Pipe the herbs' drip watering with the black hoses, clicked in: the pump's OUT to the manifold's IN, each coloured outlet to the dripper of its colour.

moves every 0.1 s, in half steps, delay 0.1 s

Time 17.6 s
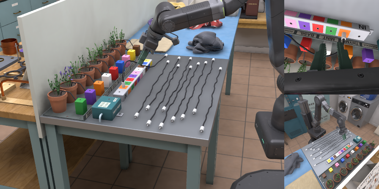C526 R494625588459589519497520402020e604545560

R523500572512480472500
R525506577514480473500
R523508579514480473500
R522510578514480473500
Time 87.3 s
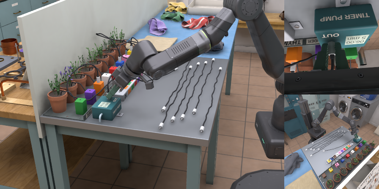C526 R463645544439577518471500404012e580560541

hold
R503530499498500492500
R503514499499500497500
R503502499500500500500
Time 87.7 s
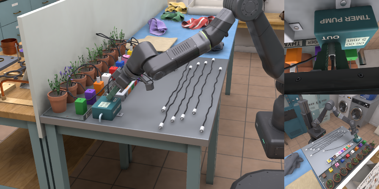C526 R463645544439577518471500404012e580560541

R502492501
R502492501500500500500
hold
R503490499501500503500
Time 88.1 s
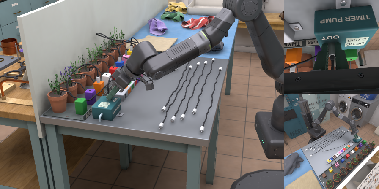C526 R463645544439577518471500404012e580560541

hold
hold
R503490499501500503511
hold
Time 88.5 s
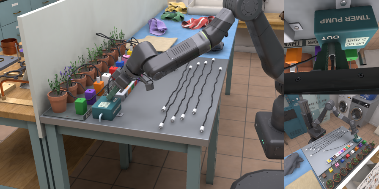C526 R463645544439577519471500404012e581560541

hold
R504498501500500500500
R504500501
R527470496499500497500
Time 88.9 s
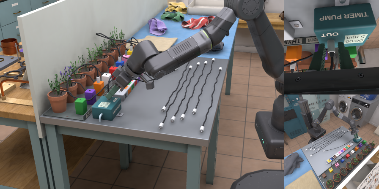C526 R463644543439577519471500404023e581559541

R553438493502496494500
R564430498506492485500
R562440509507486476497
R558450518509482470500
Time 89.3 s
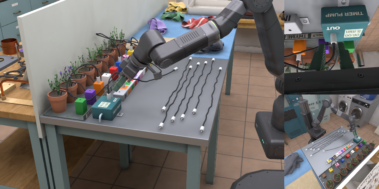C526 R473632543444581518475505403023e593552543

R556458528508482467500
R551472539508484467500
R545484555509484470500
R540498566509482470500
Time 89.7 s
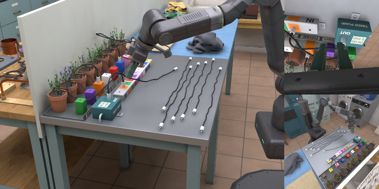C526 R484624550461591517491515402020e596549547

R536506575510482468500
R535512580510482468500
R533512579509484470500
R535510580509484470500
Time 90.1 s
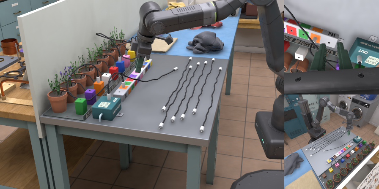C526 R492626566481596520509522403020e593550552

R535508580509482470500
R535508580510482468500
R533508579512484469500
R533508579510484471500
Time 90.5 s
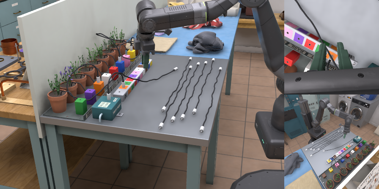C526 R499628584501597525527524407020e588553557

R533508579509482470500
R532508580509482470500
R532508580510484471500
R534510577510484471500
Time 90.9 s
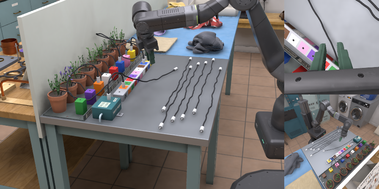C526 R506630601518593533544522413020e582557563

R536514575510482468500
R538520572510482468500
R540526566510482471500
R541530560510482471500
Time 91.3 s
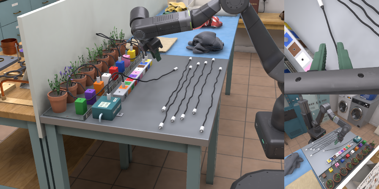C526 R513634617534584542560516421020e578561568

R542536555509482470500
R543544554509482470500
R545544551510484471500
R542544545509486477500
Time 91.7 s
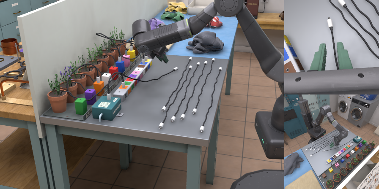C526 R522643630545571553572505431020e574564572

R536538539506490485500
R523522523503496492500
hold
hold
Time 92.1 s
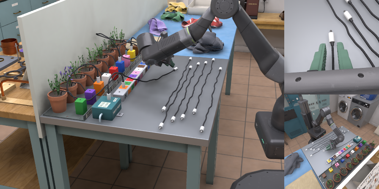C526 R528650637549565558576500435020e573566574

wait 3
R501498498
hold
R502498497
hold
R501498498
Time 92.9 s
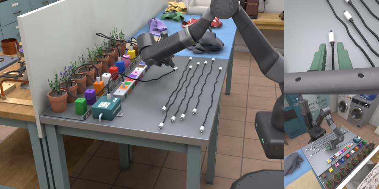C526 R528650636549565558576500435020e573566574

R505500503500498500500
R520514521501494498500
R534530535501492498500
R532536534
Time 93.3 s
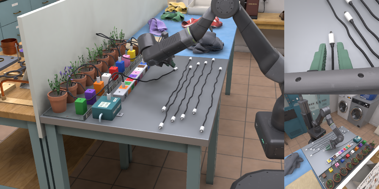C526 R531652639548564560578500437020e574565576

R522530525
R511520512
R505510503
hold
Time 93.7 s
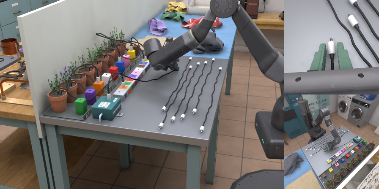C526 R535658644547564560579500438020e574566578

hold
R501500498500498500480
hold
hold
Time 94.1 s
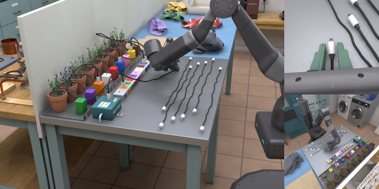C526 R535658644547564561579500439014e574566578

hold
hold
hold
R497466493496506509500
R492434483495512518500
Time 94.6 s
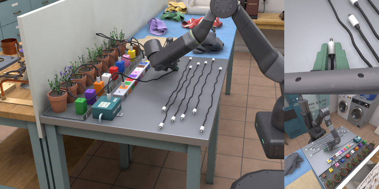C526 R534656644546565560578501438012e575565578

R484438467492514526500
R475466451491516528500
R468478444490518529500
R466478443491518530500
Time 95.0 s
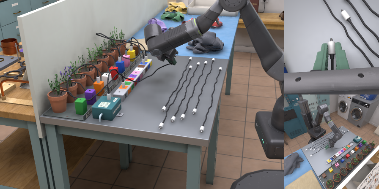C526 R529646634538578550569512429012e582559574

R469478442491518530500
R469478442488518531500
R467480441488518531500
R465482442490518532500
